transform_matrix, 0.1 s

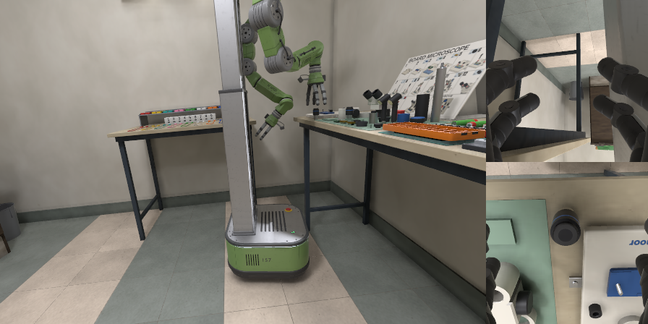R 300 58 909, 2 -1 -100, -17 99 -1, 126, tips 18 -74 146, 18 74 147, -18 74 147, -18 -73 147. L -11 204 733, -67 7 -74, -10 -99 0, 49, tips 18 33 147, 18 -33 146, -18 -33 146, -18 33 146. Base. Camera 42 -1210 943, -12 96 -26, 99 10 -8
right matrix: -0.985 -0.171 0.020 0.300 -0.171 0.985 -0.005 0.058 -0.019 -0.009 -1.000 0.909; gripper: 0.126; thumb: 0.018 -0.074 0.146; index: 0.018 0.074 0.147; middle: -0.018 0.074 0.147; ring: -0.018 -0.073 0.147
left matrix: 0.738 -0.104 -0.666 -0.011 -0.076 -0.995 0.071 0.204 -0.670 -0.002 -0.742 0.733; gripper: 0.049; thumb: 0.018 0.033 0.147; index: 0.018 -0.033 0.146; middle: -0.018 -0.033 0.146; ring: -0.018 0.033 0.146
base: 0.000 0.000 0.000

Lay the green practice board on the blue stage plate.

right matrix: -0.980 -0.197 0.020 0.301 -0.197 0.980 -0.005 0.054 -0.019 -0.009 -1.000 0.909; thumb: 0.018 -0.069 0.147; index: 0.018 0.072 0.147; middle: -0.018 0.071 0.147; ring: -0.018 -0.071 0.147
left matrix: 0.738 -0.104 -0.667 -0.011 -0.076 -0.995 0.072 0.204 -0.670 -0.003 -0.742 0.733; gripper: 0.050; index: 0.018 -0.034 0.147; middle: -0.018 -0.034 0.147; ring: -0.018 0.032 0.147
